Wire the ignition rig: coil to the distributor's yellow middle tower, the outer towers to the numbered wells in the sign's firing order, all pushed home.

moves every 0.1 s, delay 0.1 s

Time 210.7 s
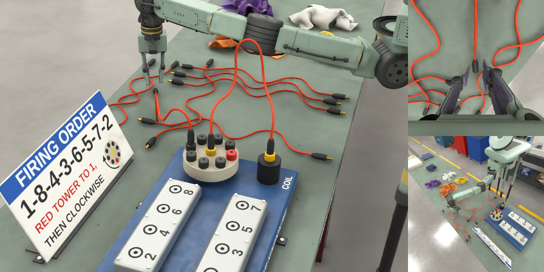C535 R463708635500600498401500490028e539651587

R501501499
R502508500502498500500
R502515500504497501500
R501520499504497500500
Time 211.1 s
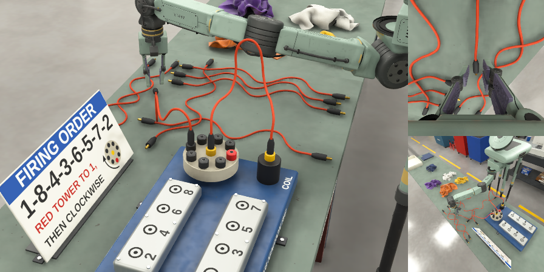C535 R464711634500600501401500488028e539651583

R500519499
R500516500501499500500
R500512500
hold
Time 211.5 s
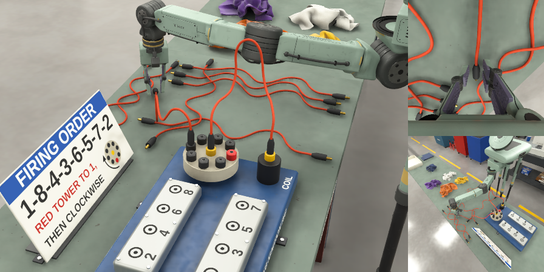C535 R464718634500600503401500486028e539655581

R500502500
hold
R500500500500500500472
hold
hold
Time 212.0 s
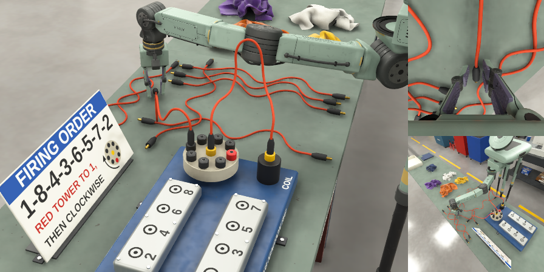C535 R464719634500600503401500486027e539655581

hold
hold
hold
hold
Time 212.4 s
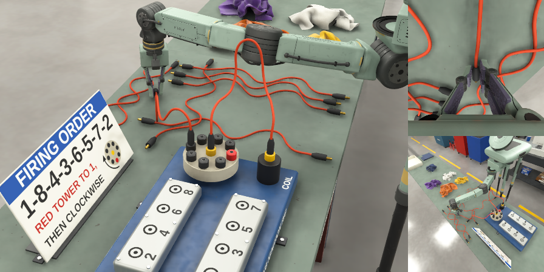C535 R464719634500600503401500486015e539655581

hold
hold
hold
R500485500
